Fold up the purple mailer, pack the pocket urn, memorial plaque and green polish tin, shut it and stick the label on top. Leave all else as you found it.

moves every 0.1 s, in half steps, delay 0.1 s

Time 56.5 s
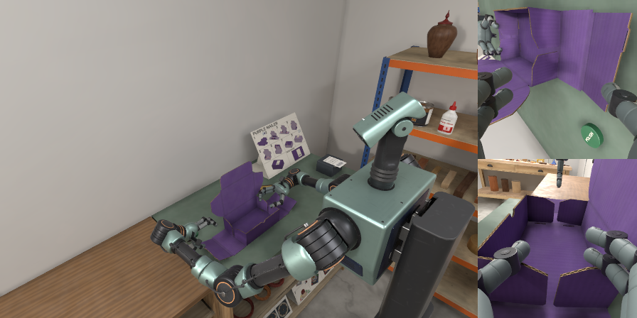C531 R522730533428514432431486571054t500464645i512536647m488535647e604695509 L455721471557562554455579458089t500553645i512448646m488447646e485696392

Rm500499500 L504496500
hold
hold
Rm500499500
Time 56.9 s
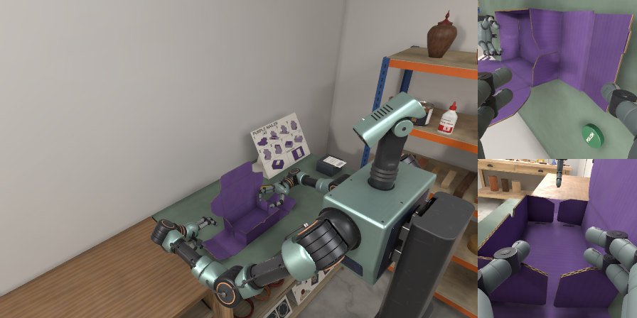C531 R522730533428514432431486571054t500464645i512536647m488535646e604695509 L456721471557562554455579458089t500553645i512448646m488447646e485696392

L502522500
R506512497 L500564500
Rm500500501 L504580504502500498500
L511562509507500493500
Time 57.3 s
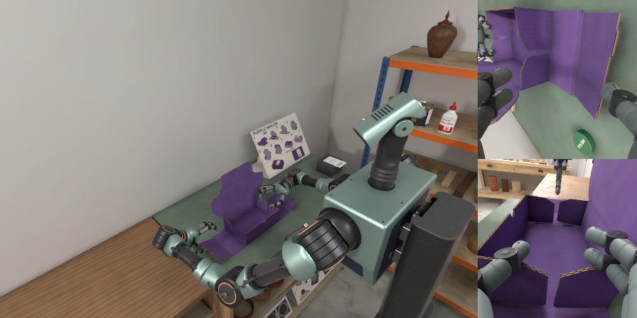C531 R522730533428513432431486571054t500464645i512536647m488535646e604695510 L456729471558561554455579458089t500553645i512448646m488447646e486697392

L518538516507500491500
Rt500498500 L525516523507500493500
L529502527506500495500
L529496525
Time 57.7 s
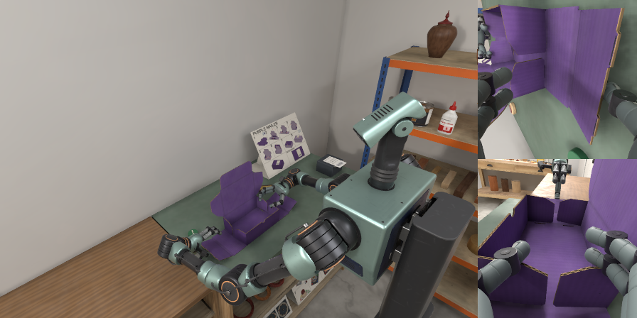C531 R522730533428514432431485571055t500464645i512536647m488536647e604694510 L460737475561555557460584463089t500553645i512448646m488447646e488698395

L522488520
L513478513502500498500
L511464509504500496500
Rm500498500 L513452511506500495500
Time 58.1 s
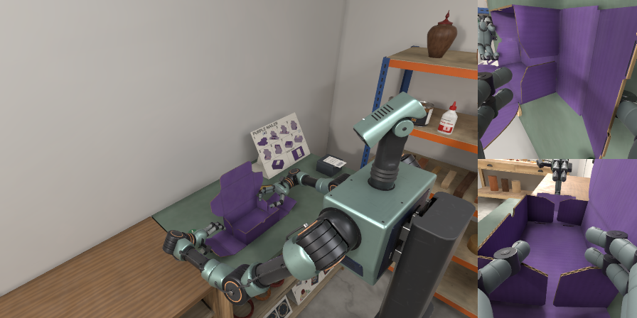C531 R522730533428514432431485571055t500464645i512536647m488536647e604694510 L464733478562553558461585464089t500554645i512448646m488447646e491700396

Rt500498501m500498499 L518446516505500493500
L522440522507500493500
L533436531507500493500t500498500
L545436541505500493500
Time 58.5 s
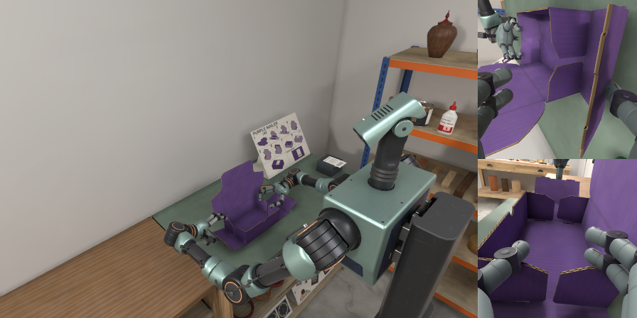C531 R522730533428514432431485571055t500463646i512536647m488535646e604694510 L468721482564548560465588467091t500555645i512448646m488447646e491700396

L556440554
L567452563498500500500
Rt500499500 L576472570494500505500
L581494576491500509500t500498501
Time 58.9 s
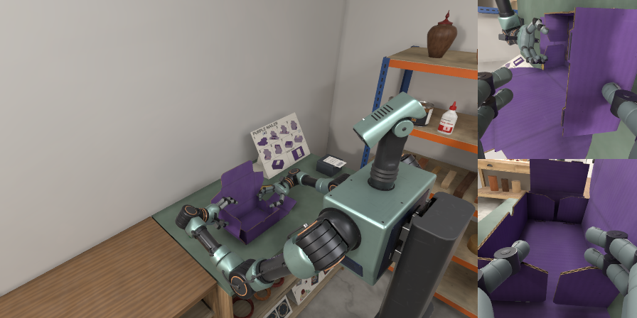C531 R522730533428514432431485571055t500463646i512536647m488535646e604694510 L481710494564547560466588467090t500554645i512448646m488447646e496702403

L572514567487500513500
L556530550484500518500
Rt500499500m500499501 L538542532482500520500
Rt500499499 L522550520482500520500
